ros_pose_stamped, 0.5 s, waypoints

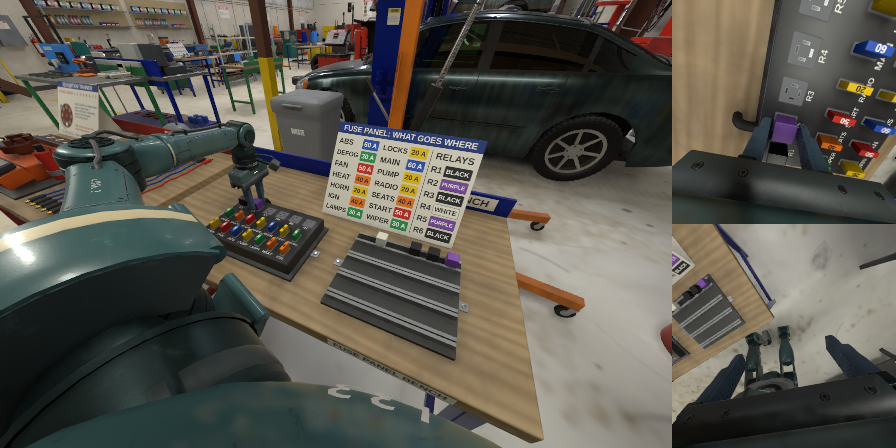R 393 -200 440, 0 0 -100, 0 -100 0, 110. L 359 652 73, -1 1 -100, -95 -32 1, 37. Base. Head 43 40. Camera 92 58 484, 56 52 -64, 68 -73 0
right_pose: {position: {x: 0.3929, y: -0.2002, z: 0.4399}, orientation: {x: -1.000, y: 0.001, z: 0.000, w: 0.000}}
right_gripper: {position: 0.1100}
left_pose: {position: {x: 0.3593, y: 0.6519, z: 0.0735}, orientation: {x: 0.812, y: -0.584, z: -0.006, w: 0.000}}
left_gripper: {position: 0.0368}
base: {forward: 0.0000, left: 0.0000, turn_left: 0.000}
head: {pan: 0.751, tilt: 0.698}

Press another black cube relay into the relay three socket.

right_pose: {position: {x: 0.3930, y: -0.2003, z: 0.4401}, orientation: {x: -1.000, y: 0.001, z: 0.000, w: 0.000}}
left_pose: {position: {x: 0.3670, y: 0.6318, z: 0.1006}, orientation: {x: 0.811, y: -0.584, z: -0.006, w: 0.000}}
left_gripper: {position: 0.0418}
base: {forward: -0.0002, left: -0.0001, turn_left: 0.000}
head: {pan: 0.749, tilt: 0.697}
